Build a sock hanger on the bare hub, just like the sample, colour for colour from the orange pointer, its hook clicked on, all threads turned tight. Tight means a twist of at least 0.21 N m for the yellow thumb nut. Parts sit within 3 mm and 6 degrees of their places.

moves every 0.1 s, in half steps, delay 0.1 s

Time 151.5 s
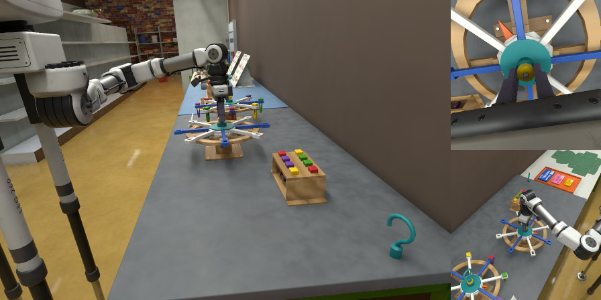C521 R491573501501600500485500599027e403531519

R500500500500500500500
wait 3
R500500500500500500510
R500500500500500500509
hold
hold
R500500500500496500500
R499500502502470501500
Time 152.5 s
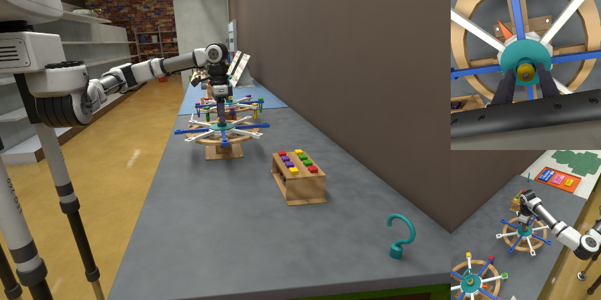C521 R491573501501600500486500599036e403531519

R497502501502434501500
R498502499500406500500
R500502500500390500500
R499500502500382500500
R500500500501380498500
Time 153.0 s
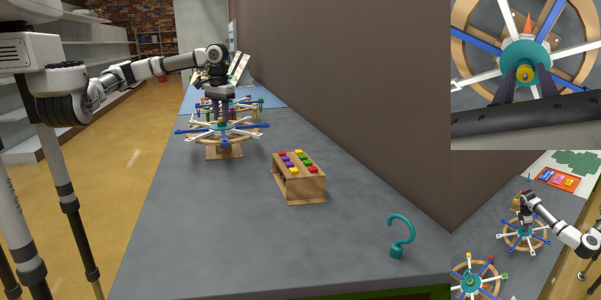C521 R490574502500600501423499564036e403528519

R500500500501380498500
R500500500500380500500
R500500500500380500500
R503500499501382498500
R500498500501382498500
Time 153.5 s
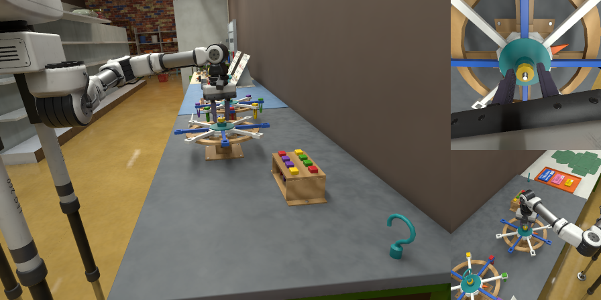C521 R490574502499600501408500461036e403524518

R500500500501380498500
R500500500501380498500
R500500500501380498500
R500500500501380498500
R500500500500380500500
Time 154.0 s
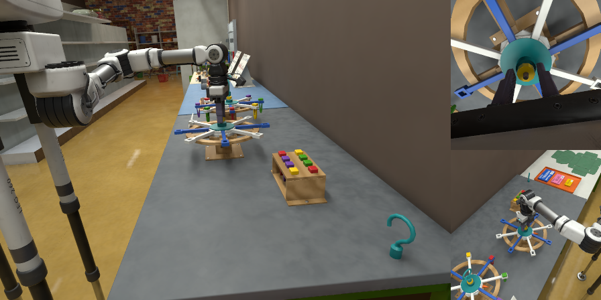C521 R490574502500600501492501400036e402518517

R501498498499382497500
R500498500501382498500
R500500500501380498500
R500500500500380500500
R500500500500380500500e501476492
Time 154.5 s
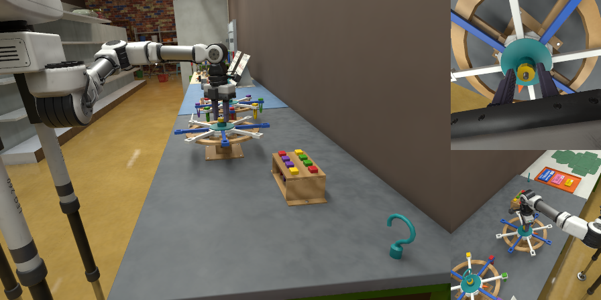C521 R490574501500600500585500447036e401511515

R502500501501380498500e500500500
R500500500501380498500e499506502
R500500500500382500500
R500500500500390500500
R500500500501404498464
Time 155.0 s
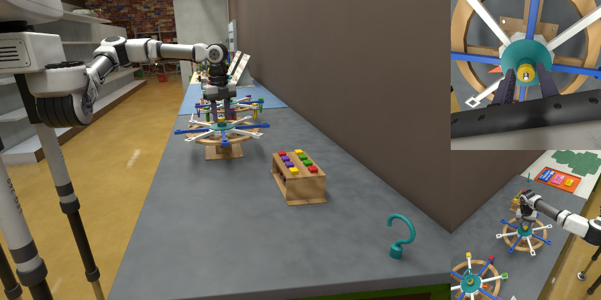C521 R490574502500600500587500550036e402508514

R501500498501438498500
hold
R500498500500496500500
hold
hold
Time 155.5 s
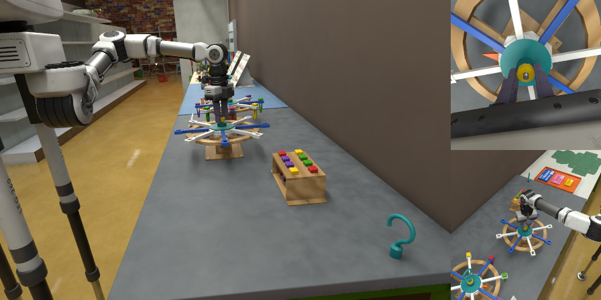C521 R490574502500600501563499578026e402504513

hold
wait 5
R500498500499536502500
R499498502499574502500
R499498502500600500500
R497500501500612500500
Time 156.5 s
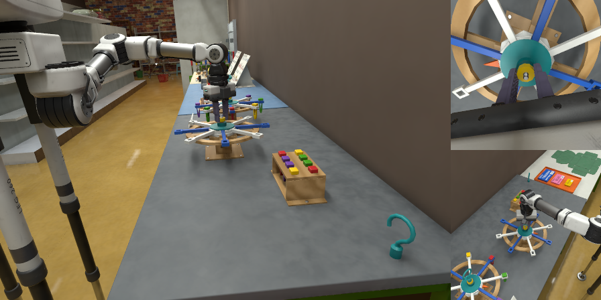C521 R491574502500600500586500552026e402506513

R498500499499618502500e500536513
R498500499499620502500
R498500499499620502500
R497500501499618502500
R497500501501618503500
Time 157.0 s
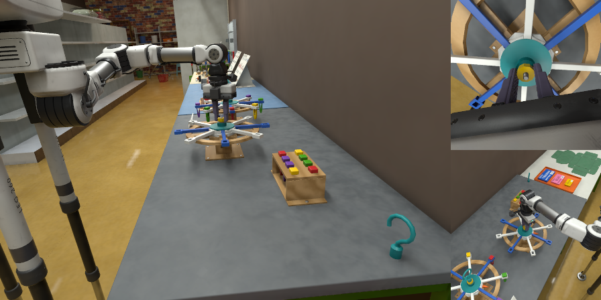C521 R491574501501600500586499449026e401514516

R497500501501620503500
R497500501499620502500
R497500501499620502500e503528505
R497500501501618503500
R497500501501618503500
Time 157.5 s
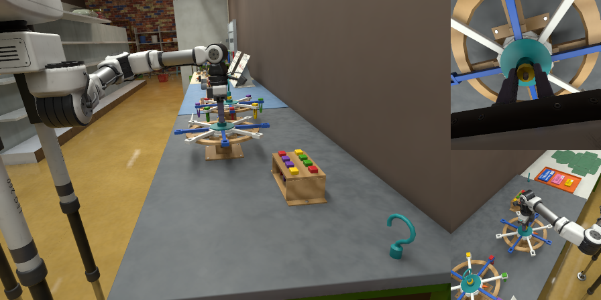C521 R491574501501600500495500400026e402521518

R497500501501620503500
R497500501499620502500
R497500501499620502500
R497500501501620503500
R497500501501620503500
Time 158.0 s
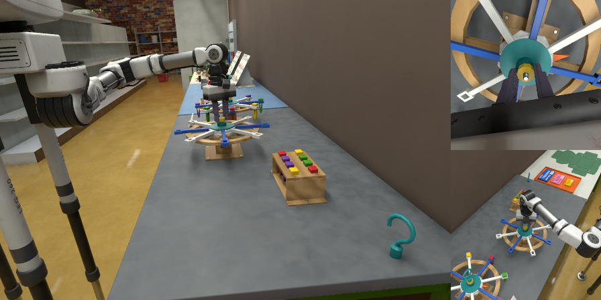C521 R491574502500600500409500458026e402526518

R497500501501618503500
R497500501499618502500e506522502
R498500499499620502500e500500500
R498500499501620503500e499478497
R497500501501618503500
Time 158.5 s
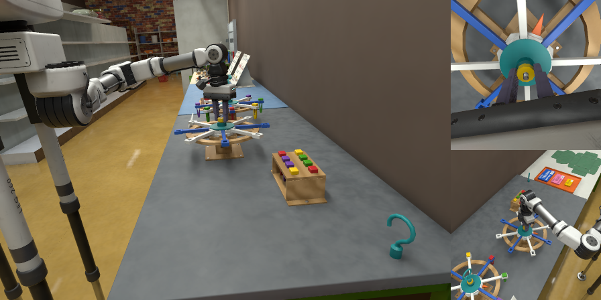C521 R491574502501600500421501561026e403529519

R497500501501608503500
R497500501501590503500
R497500501501554503500
R497500501501520503500
hold
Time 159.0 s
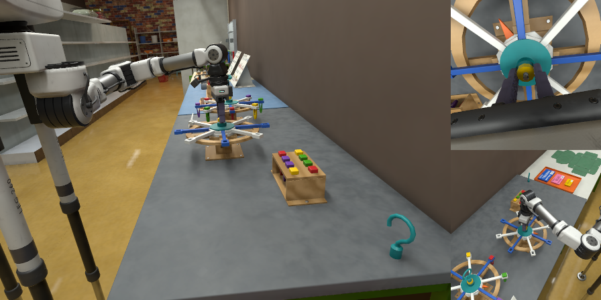C521 R491574501501600500484500599026e403529519

hold
R500500500500500500500
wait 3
R500500500500500500510
hold
hold
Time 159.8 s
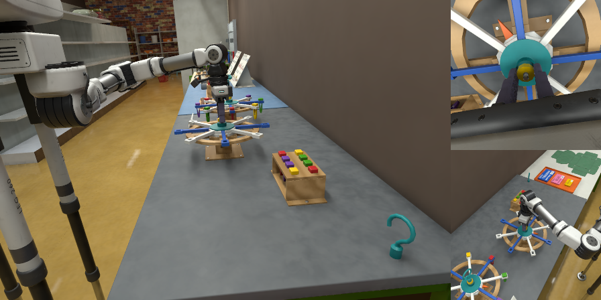C521 R491574501501600500484500599028e403529519

hold
R500500500499486502500
R497500501501452503500
R497500501502418501500
R498498499501396498500
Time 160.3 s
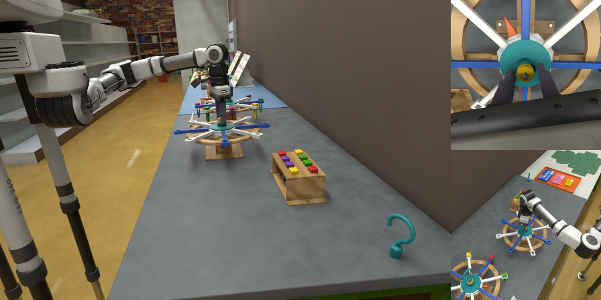C521 R491574502500600501462499593036e403528519

R500498500501386498500
R500500500500382500500
R500500500498380499500
R500500500501380498500
R500500500501380498500
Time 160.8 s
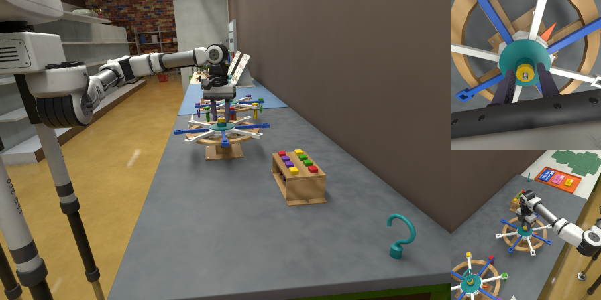C521 R490574502500600500401500513036e403524518

R501500498501382498500
R500500500500382500500
R500500500500382500500
R500500500501380498500
R500498500501380498500
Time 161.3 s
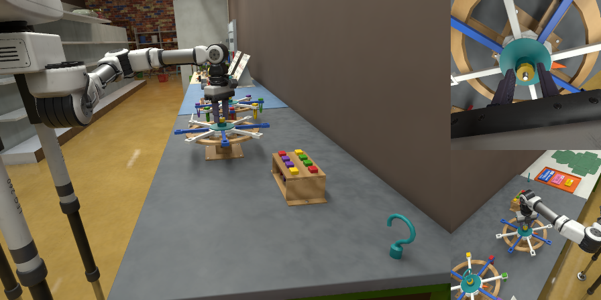C521 R490574502499600500442500419036e402518517

R500498500501380498500
R500500500501380498500
R501500498501382498500
R500500500499382497500
R500500500501380498500e499490497
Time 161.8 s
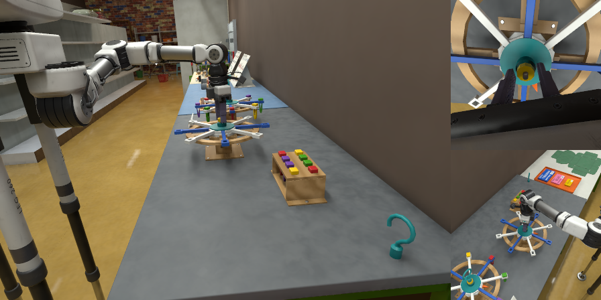C521 R490574501500600500545500411036e402511515

R500500500500380500500e500500500
R500500500500382500500
R500500500501382498500e500500500
R500498500501380498500e499504502
R500500500500380500500e500500500
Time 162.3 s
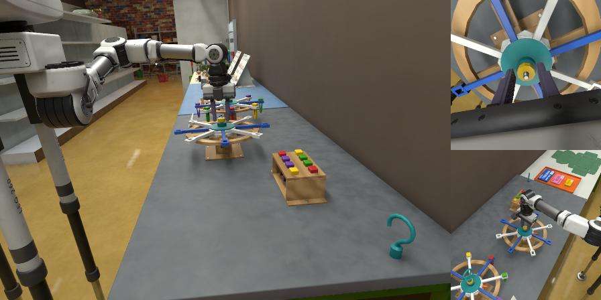C521 R490574501500600500600500499036e401509514

R500500500500384500500e502504501
R500500500501396498500
R500500500501420498463
R500500500500458500500
Re502502501
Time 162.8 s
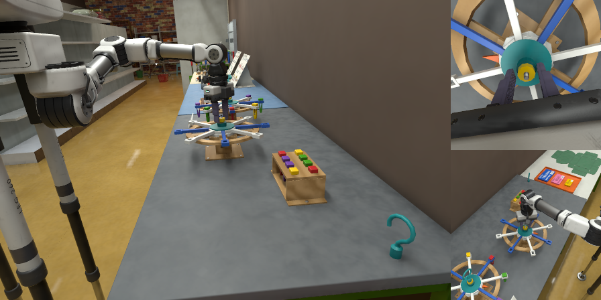C521 R490574502500600501564499577036e401508514

R502500501500498500500
hold
hold
hold
hold
R499500502500536500500
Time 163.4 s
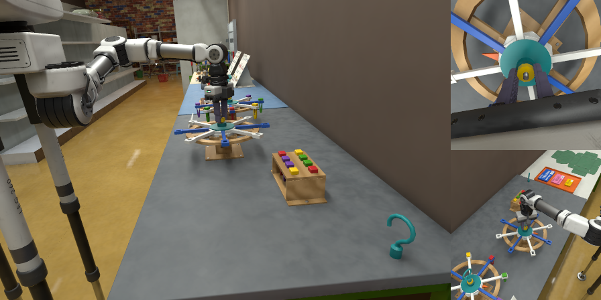C521 R491574502500600500562500578026e402508514

R499500502500572500500
R499500502500596500500
R498500499499608502500e499532510
R498500499499614502500
R498500499499614502500
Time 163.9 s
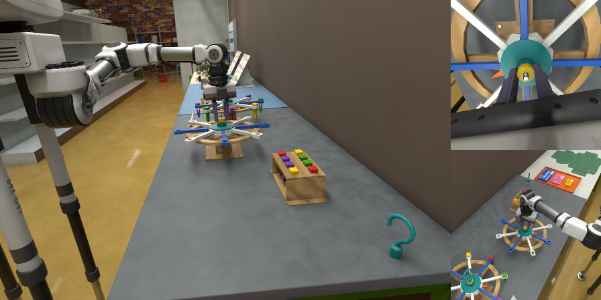C521 R491574502500600500599500515026e401513516

R498500499499616502500
R498500499499616502500
R498500499499616502500
R497502501499614502500
R497502501499614502500
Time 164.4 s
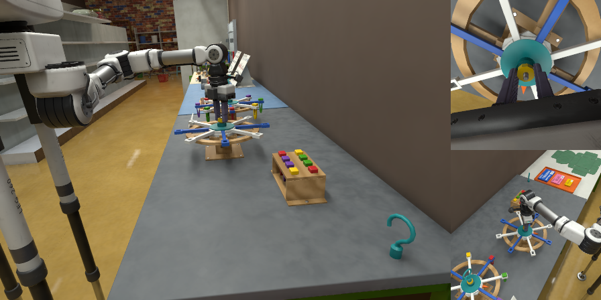C521 R491574502501600500562500422026e402519517

R497502501501616503500e505524504
R497502501501616503500
R497502501501616503500
R497502501499616502500
R497502501499612502500
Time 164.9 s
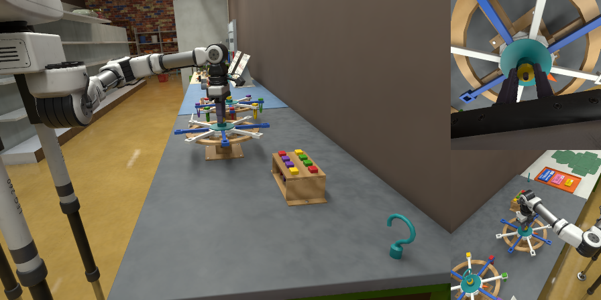C521 R491574501500600500463500407026e402525518

R497502501501596503500
R497502501501576503500
R498502499500554500500
R498502499500538500500
R498502499499530502500
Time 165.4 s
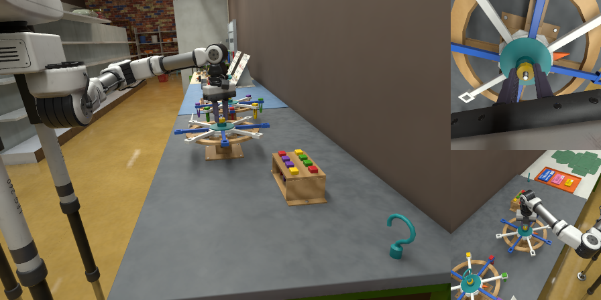C521 R491574502500600500411500454025e403527519

R498502499499530502500
R498502499499530502500
R498502499499528502500e502508501
R498502499499522502500
R498502499499516502500
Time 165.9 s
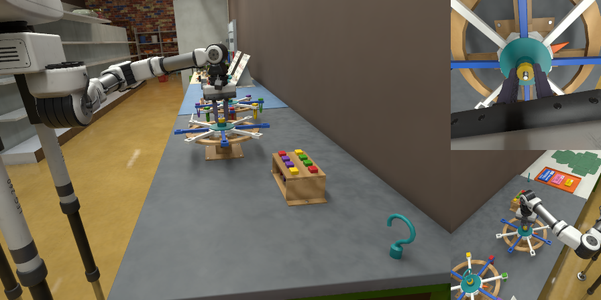C521 R491574502500600500402500478025e403529519

R498502499499512502500
R498502499499510502500
R498502499499510502500
R498502499499510502500
R498502499499510502500
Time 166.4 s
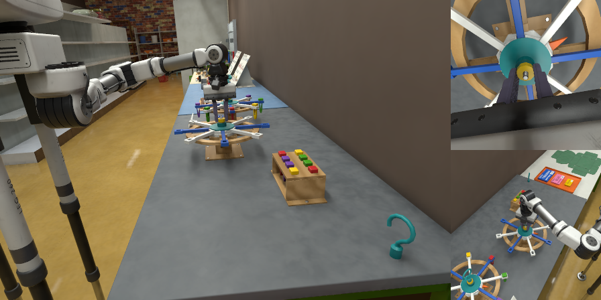C521 R491574502500600500401500488025e403529519

R498502499499512502500
R498502499499512502500
R498502499499510502500
R498502499499510502500
R498502499500512500500
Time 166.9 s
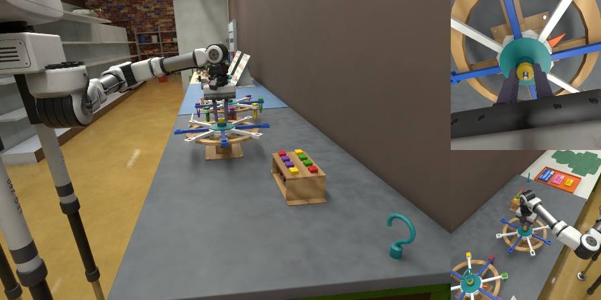C521 R491574502500600500400500496025e403529519

R498502499500512500500
R498502499499510502500
R498502499499510502500
R498502499499512502500
R498502499501512503500
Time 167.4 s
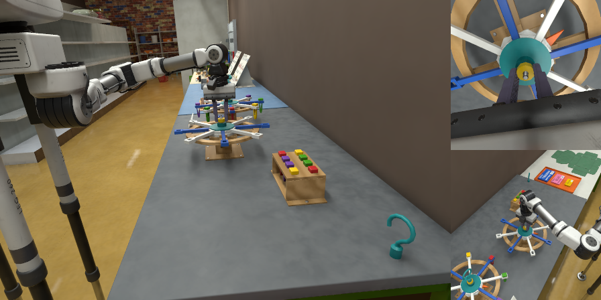C521 R491574502500600500400500505025e403530519

R496502499501512503500
R496502499500512500500
R496502499499512502500
R498502499499512502500e498488499
R500500500500498500500e500500500
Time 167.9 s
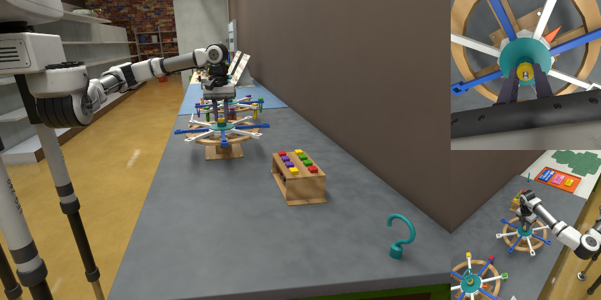C521 R491574502500600501401500514025e403530519

hold
hold
hold
hold
R498500499500502500500
R498500499500504500500
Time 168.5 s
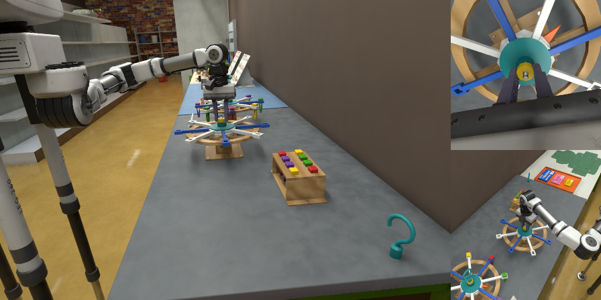C521 R491574502500600501401500513025e403530519

R498500499500506500500
R500500500500508500500
R500500500500508500500
R500500500500508500500
hold
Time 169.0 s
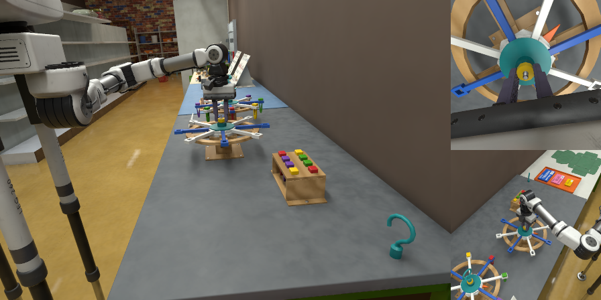C521 R491574502501600501402500518025e403530519

hold
R498500499500504500515
hold
hold
hold
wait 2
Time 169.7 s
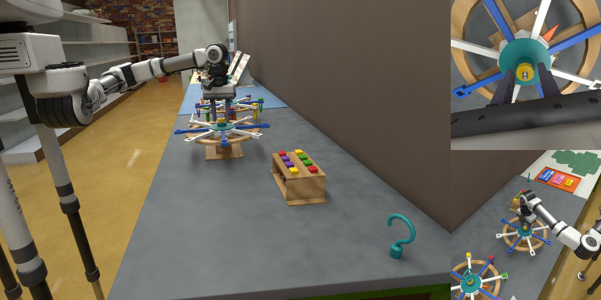C521 R491574502500600501402500520040e403530519

R502498501500500500491
R500488500e501484498
R503476499e501468496
R510464489e509452492
R523456474500498500500e527454490
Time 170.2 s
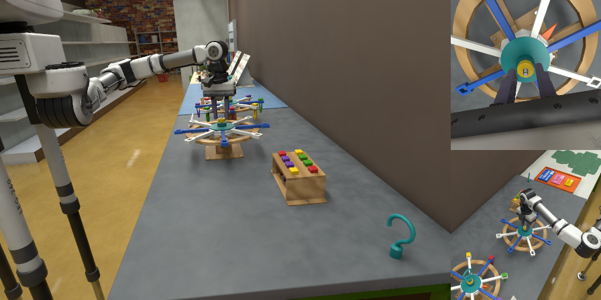C521 R491570501500600501402500520031e403527518

R545466448500494500500
R567482425500490500500
R581498409500488500500
R587506403500488500500
R588510401498488499500
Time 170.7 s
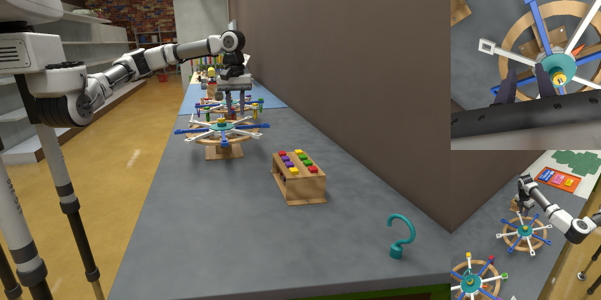C521 R506565484500600501401500513031e419519514

R588514401498488499500
R586520402500488500500
R586524402501490498500
R585530404501490498500
R584536406500488500500
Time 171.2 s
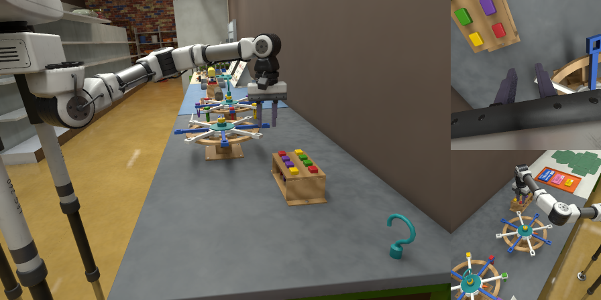C521 R529570458500600500400500502031e447519500

R581540409500488500500
R574542417499490497500
R554534438499492497500
R534522461
R516510482501498498500
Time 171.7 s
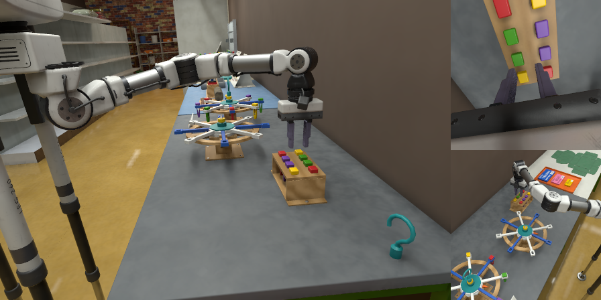C521 R547579437500600500400500493031e467524481

R506504496
hold
hold
R500500500
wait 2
R502502501
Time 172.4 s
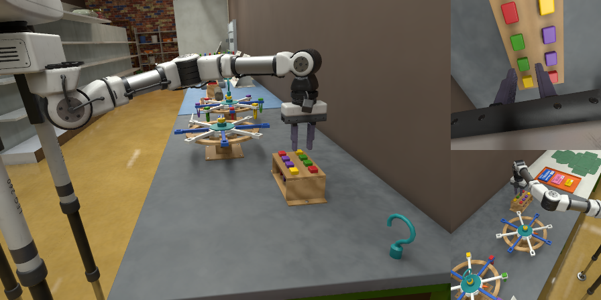C521 R548579436500600500400500493031e469525479

hold
hold
hold
R501506498
R503514499
R503524497499502502500
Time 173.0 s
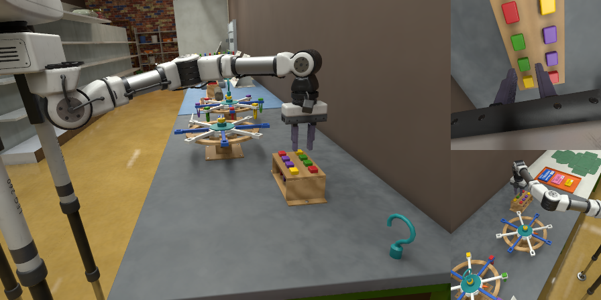C521 R549580436500600500400500493031e469525478

R503528497
R503524499
R500516500
R500508500
hold
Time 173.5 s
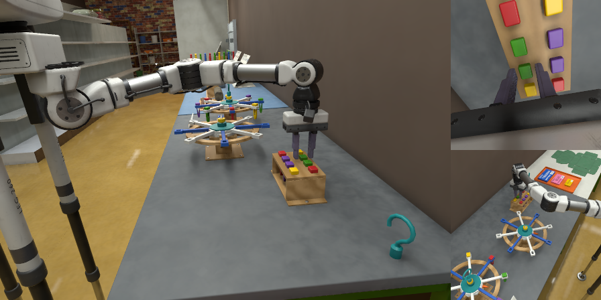C521 R549586436500600500400500494031e470528478

hold
R500500500500500500469
hold
hold
hold
hold
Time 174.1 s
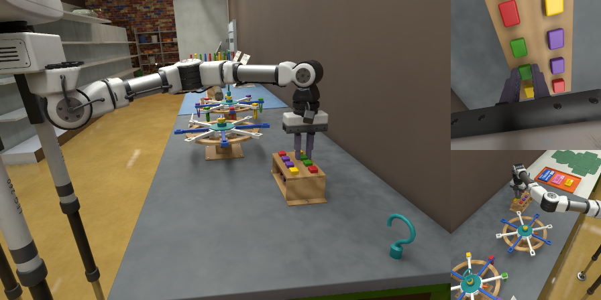C521 R549586436500600500400500494019e470528478

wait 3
R500488500
R500474500
R500452500
R500436500
R500424500
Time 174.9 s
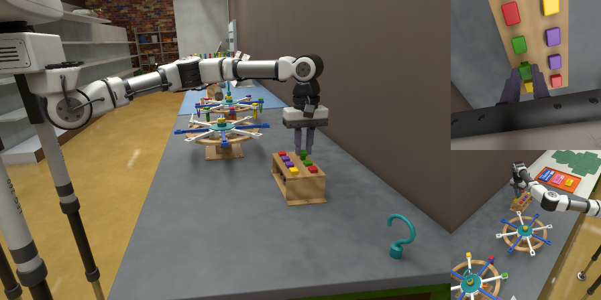C521 R549581436500600500400500493019e470525478

R500422500
R496422501500502500500
R488424504500504500500
R466436514500510500500
R441448526500516500500
